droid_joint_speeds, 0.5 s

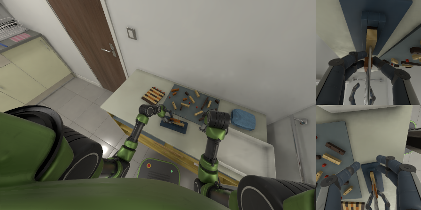R joints -4 -7 140 -12 -95 -166, 418 -219 155, 0 0 -100, -97 26 0, 34, tips 0 -26 146, 12 25 147, -12 25 147. L joints -12 -7 113 35 -60 -164, 455 -14 76, -10 -70 -71, 99 -14 1, 10, tips 0 15 145, 12 -11 146, -12 -14 147. Torso joints 678. Base. Camera 101 14 801, 53 11 -84, 21 -98 0

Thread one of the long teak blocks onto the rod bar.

[0.00, 0.00, 0.00, 0.00, 0.00, 0.00, 0.73, 0.000, 0.000, 0.000, 0.000, 0.000, 0.000, 0.000, 0.000, 0.000, 0.00, 0.00, 0.00, 0.00, 0.00, 0.00, 0.87, 0.000, 0.016, 0.002, 0.000, -0.010, 0.001, 0.000, -0.017, 0.004, 0.000, 0.000, 0.000, 0.000]
